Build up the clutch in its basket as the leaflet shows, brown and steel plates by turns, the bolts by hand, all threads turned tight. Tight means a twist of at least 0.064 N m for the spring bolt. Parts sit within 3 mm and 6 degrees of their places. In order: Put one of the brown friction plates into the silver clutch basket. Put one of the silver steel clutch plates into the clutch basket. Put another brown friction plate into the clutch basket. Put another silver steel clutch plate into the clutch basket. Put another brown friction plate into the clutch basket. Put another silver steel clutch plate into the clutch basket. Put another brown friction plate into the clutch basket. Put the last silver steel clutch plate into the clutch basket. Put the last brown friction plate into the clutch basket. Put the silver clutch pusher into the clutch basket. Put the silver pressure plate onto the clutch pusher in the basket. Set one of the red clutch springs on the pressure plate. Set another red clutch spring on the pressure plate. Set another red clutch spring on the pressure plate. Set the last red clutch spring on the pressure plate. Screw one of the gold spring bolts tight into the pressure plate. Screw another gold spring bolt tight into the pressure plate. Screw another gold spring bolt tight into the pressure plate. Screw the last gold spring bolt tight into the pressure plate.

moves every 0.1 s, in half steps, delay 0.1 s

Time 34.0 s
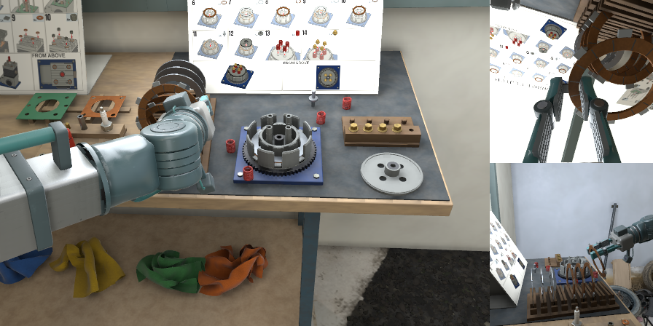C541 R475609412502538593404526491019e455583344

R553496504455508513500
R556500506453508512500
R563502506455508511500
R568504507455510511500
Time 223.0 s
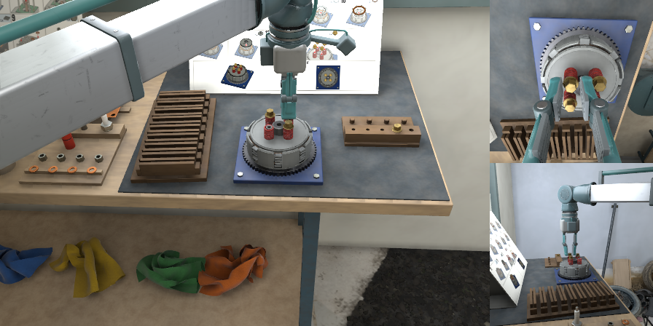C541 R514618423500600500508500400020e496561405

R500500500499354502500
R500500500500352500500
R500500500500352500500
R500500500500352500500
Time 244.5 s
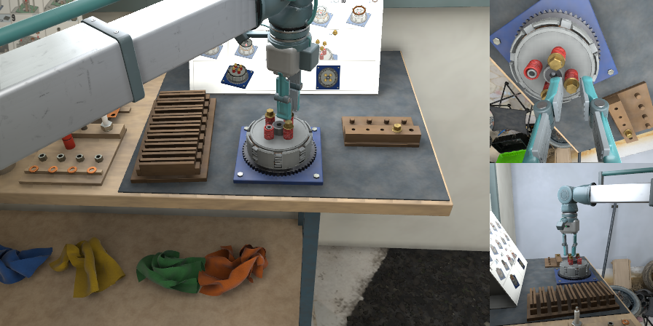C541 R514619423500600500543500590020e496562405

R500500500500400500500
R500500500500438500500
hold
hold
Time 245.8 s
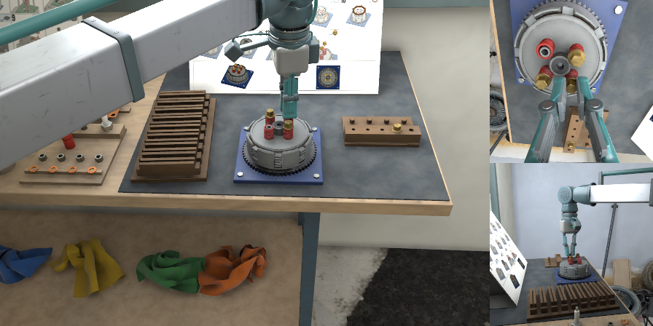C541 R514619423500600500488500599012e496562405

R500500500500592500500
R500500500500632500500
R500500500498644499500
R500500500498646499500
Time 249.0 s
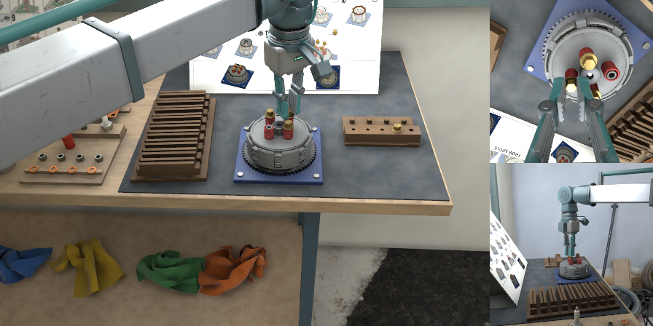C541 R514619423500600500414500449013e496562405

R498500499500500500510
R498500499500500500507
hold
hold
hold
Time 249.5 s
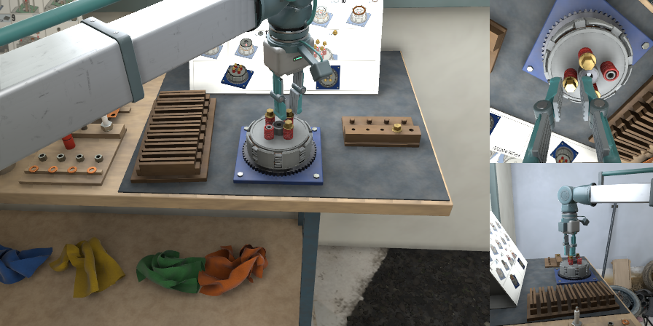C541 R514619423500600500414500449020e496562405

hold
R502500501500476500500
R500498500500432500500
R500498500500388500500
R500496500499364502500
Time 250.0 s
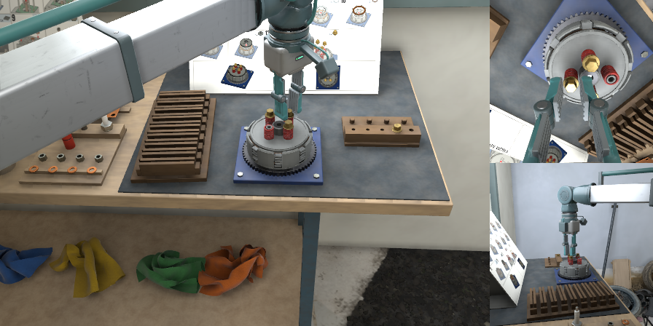C541 R514619423500600500426500433020e496562405

R500496500499356502500
R500496500500354500500
R500496500500352500500
R500496500500352500500
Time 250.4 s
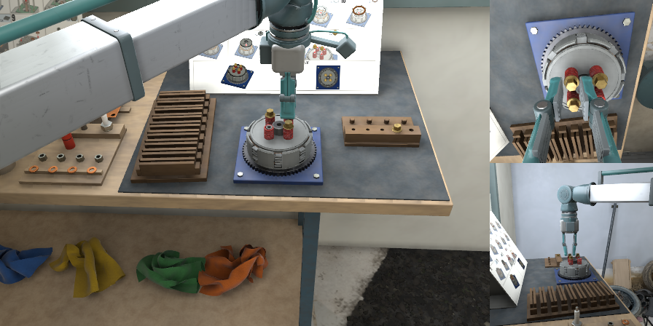C541 R514618423500600500497500400020e496561405

R500496500500352500500
R500496500500354500500
R500486500500376500500
R500470500500416500500
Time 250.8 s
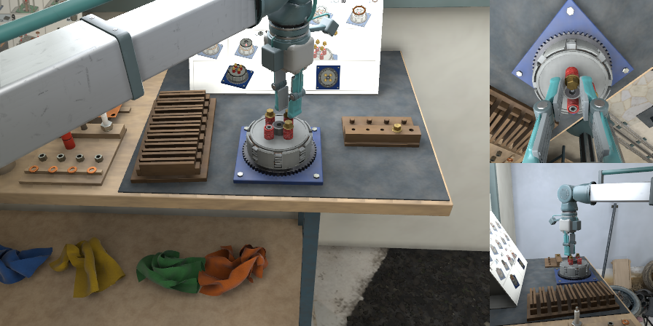C541 R514617423500600500572500431020e496561405

R503462499500448500500
R504468501500460500500
R507484500500456500500
R513496502500452500500
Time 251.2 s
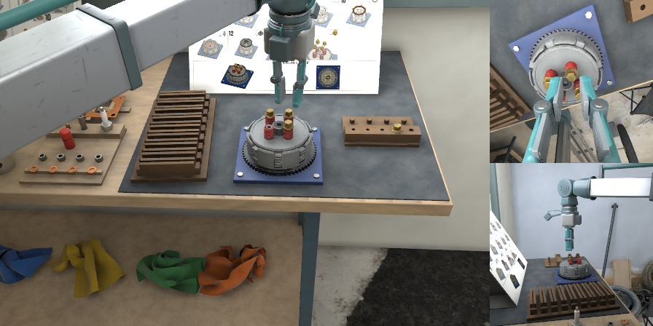C541 R514612423500600500592500460020e496556405

R519502501500450500500
R527504503500452500500
R534508503500452500500
R543512504500450500500
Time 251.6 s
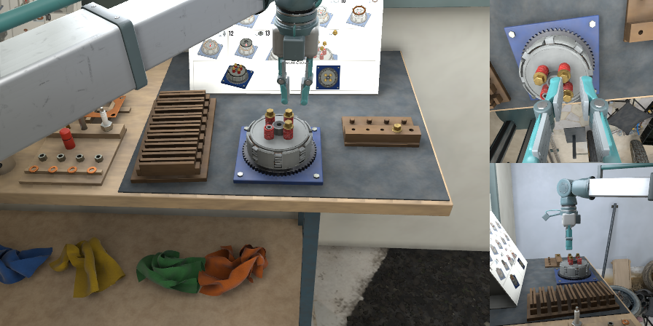C541 R517612423500600500599500487020e499556405

R551514503500450500500
R558516503500450500500
R567518504500450500500
R574520504500450500500
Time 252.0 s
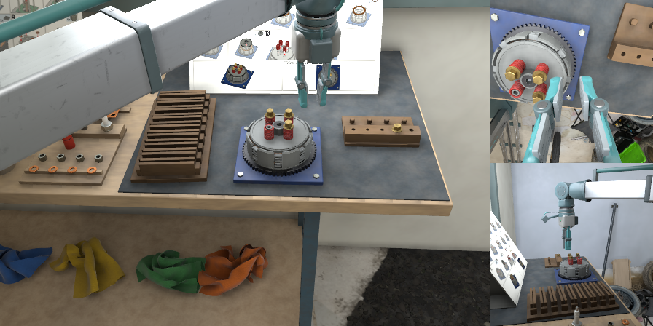C541 R526615424500600500599500515020e506558406

R580520506500450500500
R588520506500452500500
R589522507500450500500
R592524506500450500500
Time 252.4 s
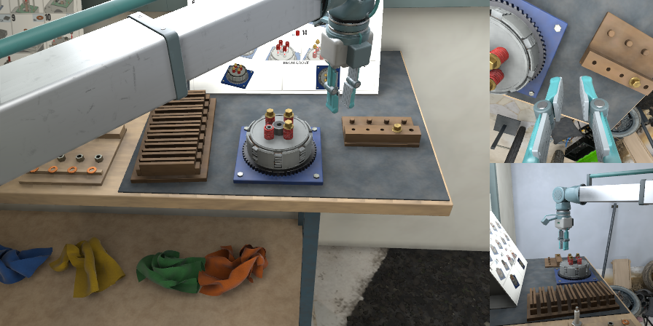C541 R539618425500600500590500543020e519561408

R590524505501450498500
R588524506501450498500
R580524506501452498500
R574522504498452499500
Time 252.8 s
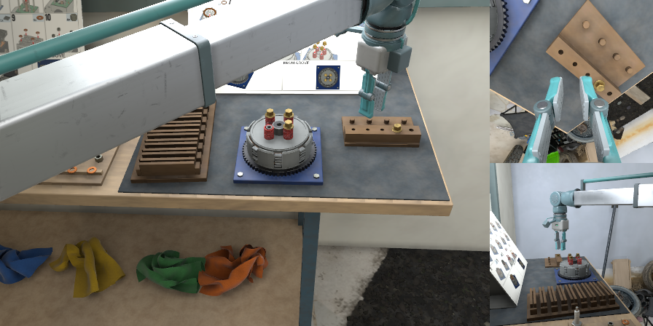C541 R554622426500600500575500567020e533564410

R563522503498456499500
R550522504500464500500
R534520503500476500500
hold
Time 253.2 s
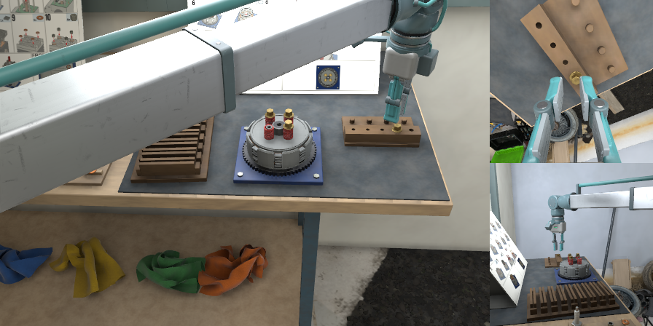C541 R564626426500600500556500583020e543568411

hold
hold
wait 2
R500512500500508500500
R500524500500516500500
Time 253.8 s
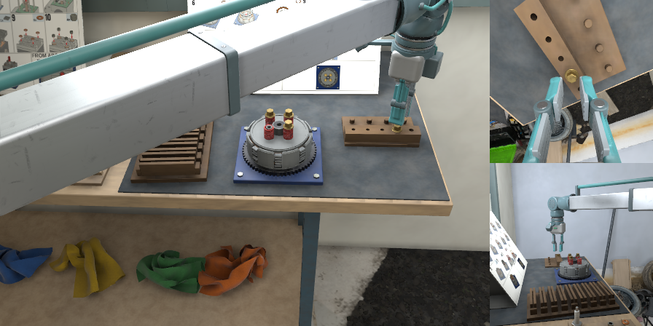C541 R566627426500600500554500584020e546569411

R500530500500516500500
R500526500
R500518500
R500512500500502500500
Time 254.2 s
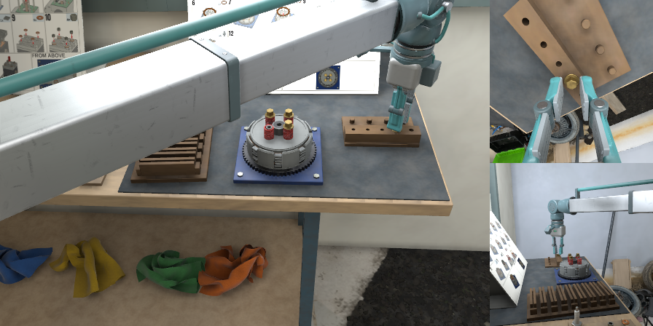C541 R566631426500600500560500580020e546573411

hold
hold
hold
R500500500500500500480
hold
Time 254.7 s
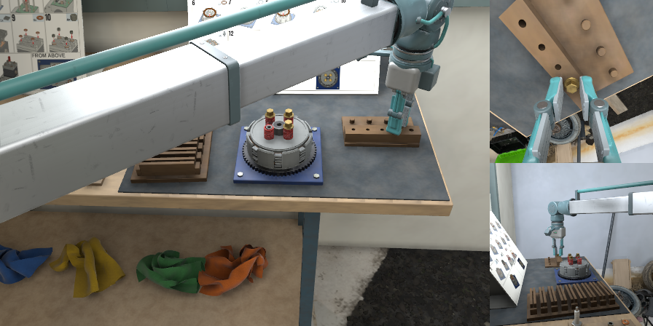C541 R566632426500600500561500580020e546574411

hold
hold
hold
hold
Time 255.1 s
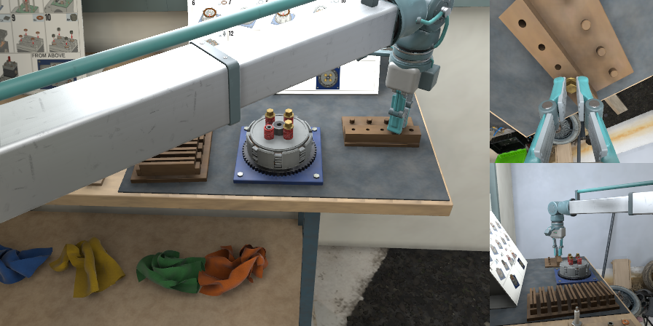C541 R566632426500600500561500580011e546574411

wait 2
R499482502
R494466501500496500500
R479454498500488500500
R462452496500476500500
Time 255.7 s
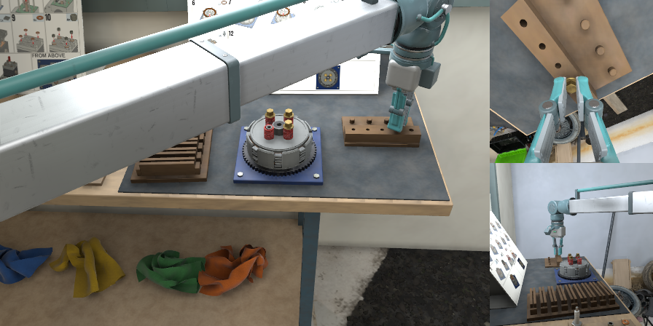C541 R566630427500600500560500580011e546572412

R438452492502464501500
R419452492502456501500
R400450488500452500500
R386448487500450500500
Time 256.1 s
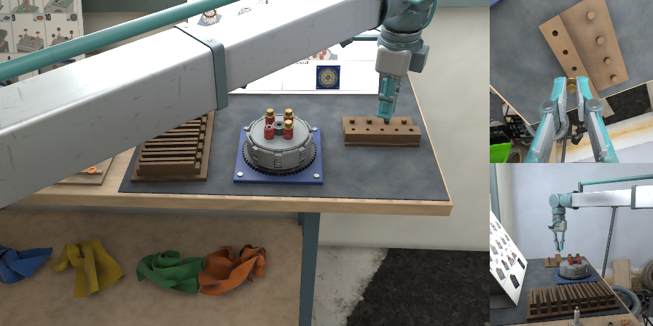C541 R557622426500600500546500589011e538565410

R380452482500450500500
R378456481500450500500
R378464481499450502500
R382470479499450502500
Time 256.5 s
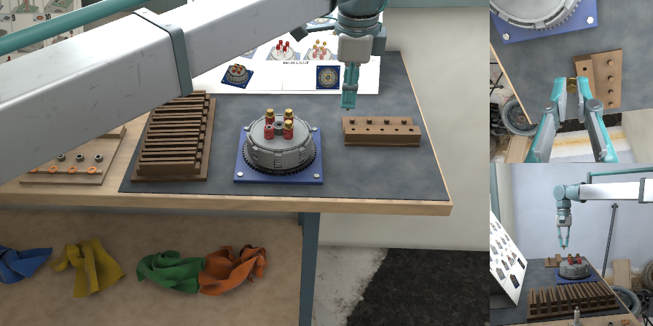C541 R538614423500600501519499598011e519558406

R389480479499450502500
R399486478502450501500
R412496477502450501500
R422504479500450500500
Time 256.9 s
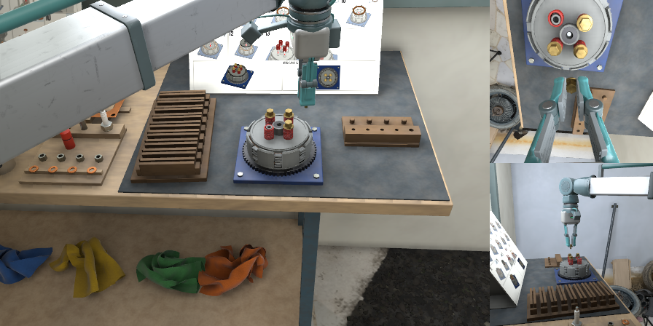C541 R519610419500600500490500600011e501554402

R438512481500450500500
R452516485500452500500
R466522489499458502500
R477524492499468502500
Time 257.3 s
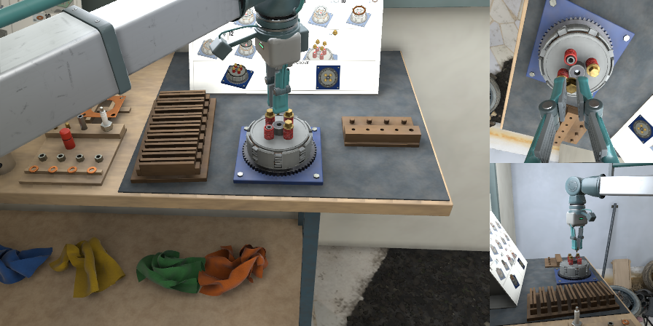C541 R508611416500600500462500593011e490555398

R488520497500480500500
hold
R498504499
hold
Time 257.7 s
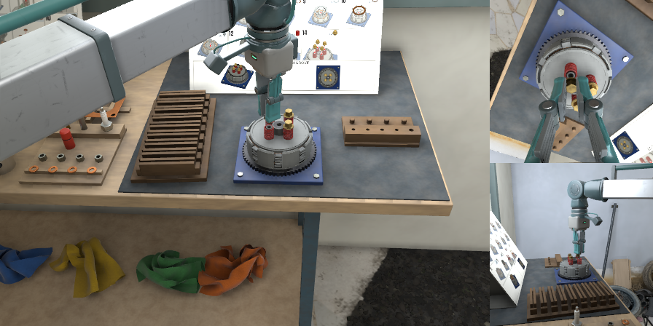C541 R505615415500600500449500586011e488558397

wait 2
R501502498
R501506498
R501512498
R500514500
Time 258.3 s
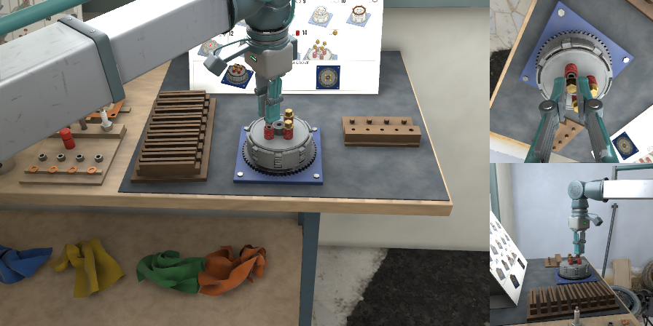C541 R505615415500600500449500586011e488559397

R500514500
R500512500
hold
R500504500498500499500
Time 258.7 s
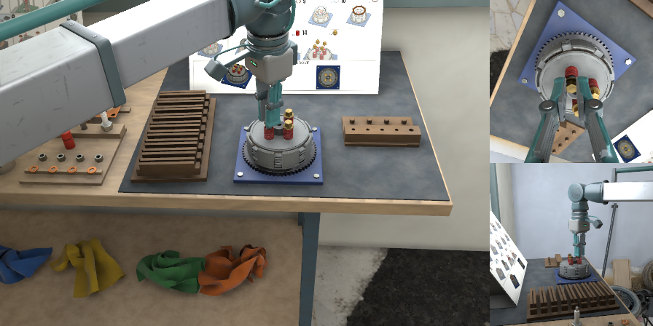C541 R505617415500600500449499586011e488561397

hold
hold
hold
R500500500500546500500
R500500500500592500500
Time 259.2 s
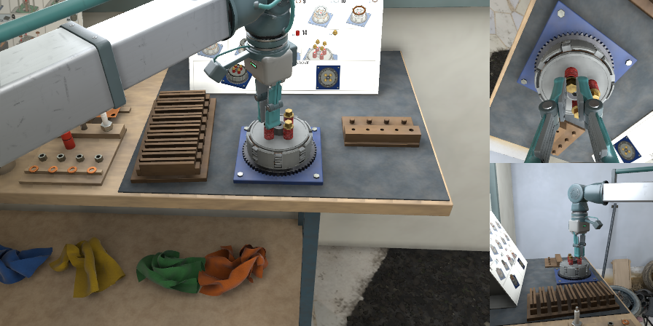C541 R505618415500600500449500586011e487561397

R500500500500632500500
R500500500499644502500
R501500498499646502500
R501500498499646502500
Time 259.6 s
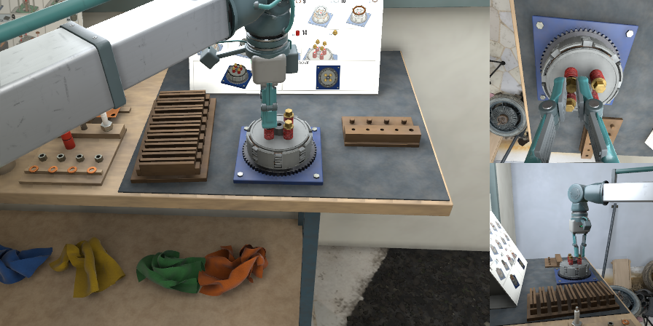C541 R505618415500600500506500600011e487561397

R501500498500646500500
R501500498498646499500
R500500500497648501500
R500500500499648502500
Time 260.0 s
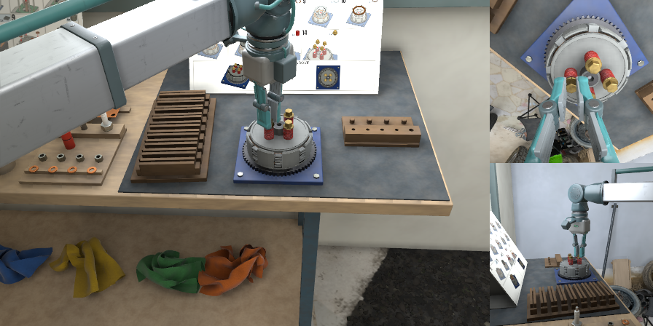C541 R505618415500600501578500563011e488561397

R500500500499648502500
R501500498500646500500
R501500498500646500500
R498500499500646500500
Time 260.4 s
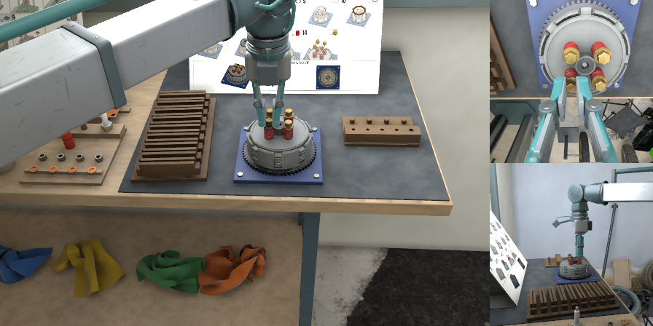C541 R505618415499600500599501484011e488561397

R498500499499648502500
R498500499499648502500
R500500500499648502500
R500500500500648500500
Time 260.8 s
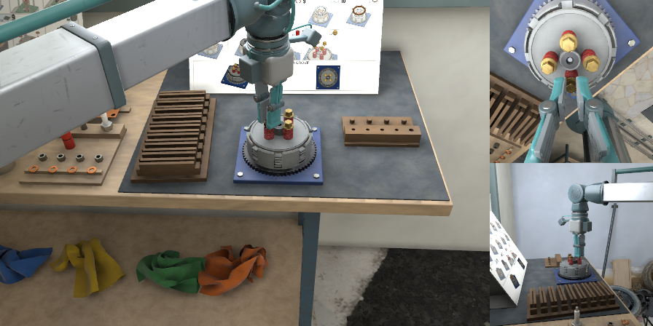C541 R505618415500600501554501416011e488561397

R500500500500646500500
R500500500500646500500
R500500500499646502500
R500500500499648502500
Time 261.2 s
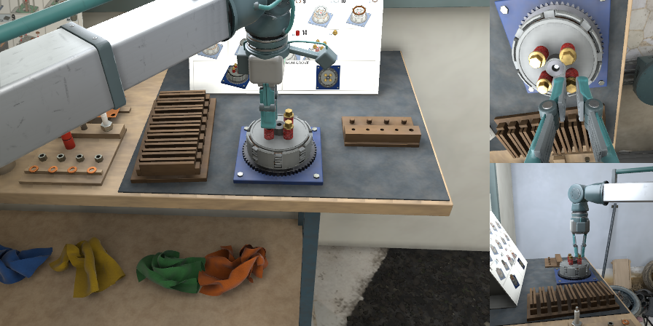C541 R505618415500600500474501403011e487561397

R500500500500648500500
R500500500500648500500
R500500500500646500500
R500500500500644500500
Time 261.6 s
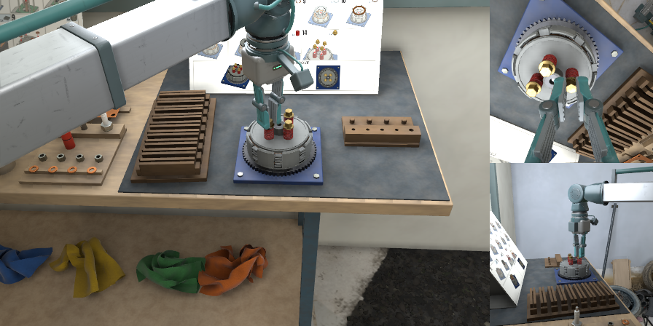C541 R505618415500600500411500455011e487561397

R500500500500624500500
R500500500500600500510
R500500500500562500509
R500500500500532500500
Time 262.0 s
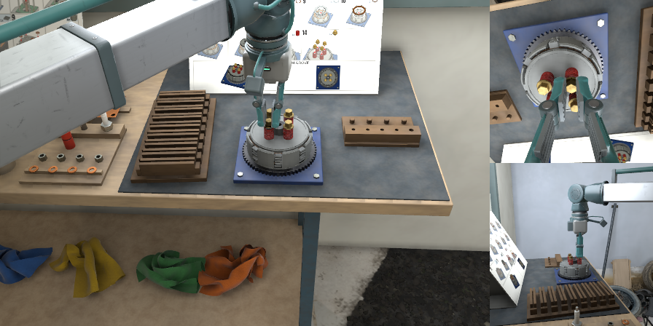C541 R505618415500600500403500526011e487561397

hold
R500500500500496500500
R500500500500454500500
R500500500500408500500
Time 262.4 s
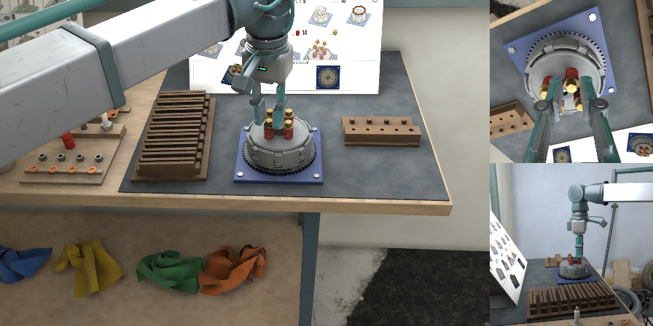C541 R505618415500600500408500539020e487561397

R500500500500372500500
R500500500500358500500
R500500500500354500500
R500500500500354500500
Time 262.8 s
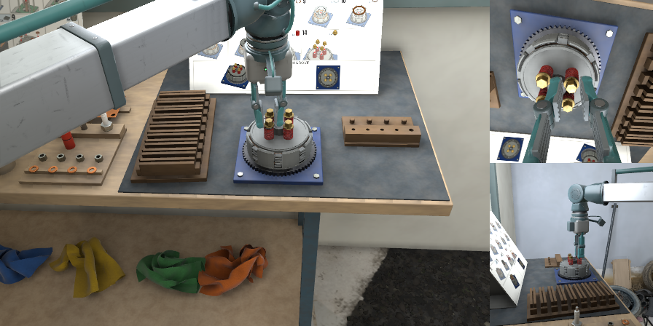C541 R505618415500600500402500481020e487561397

R500500500500354500500
R500500500500354500500
R500500500500352500500
R500500500500352500500
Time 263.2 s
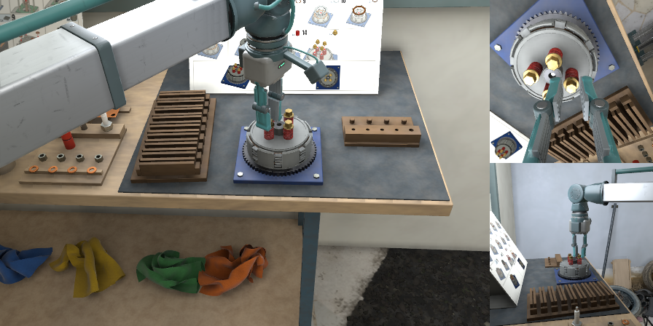C541 R505618415500600500448500414020e487561397

R500500500500352500500
R500500500500354500500
R500500500500354500500
R500500500500354500500
